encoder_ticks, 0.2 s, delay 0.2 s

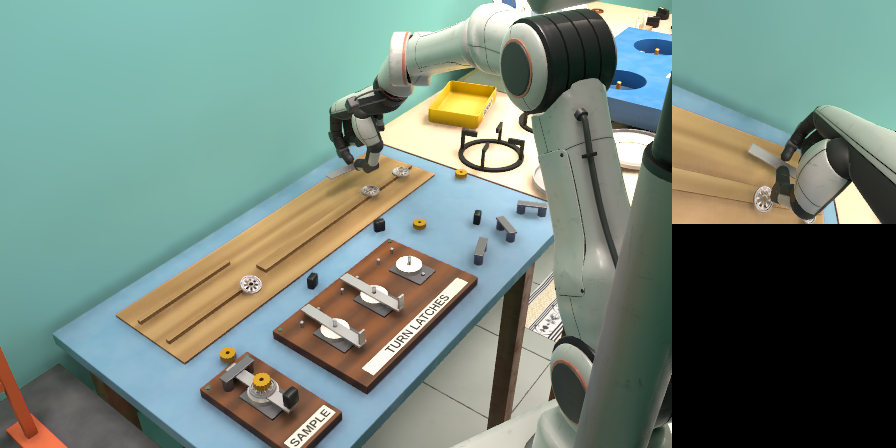R joints 8 27 88 12 36 -41, 770 -35 48, 0 1 -100, 99 16 1, 2, tips 24 49 155, 26 81 157, 9 64 89, -14 61 80, -31 59 72. Torso joints 359. Base. Camera -288 490 736, 75 -34 -57, -44 -90 -4
2138,2355,3048,2188,2455,1580,2,24,49,155,26,81,157,9,64,89,-14,61,80,-31,59,72,359,0,0,2048

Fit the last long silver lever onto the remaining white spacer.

2079,2209,3223,1865,2391,2101,0,26,59,150,28,72,152,9,64,89,-15,61,80,-31,60,73,359,0,0,2048
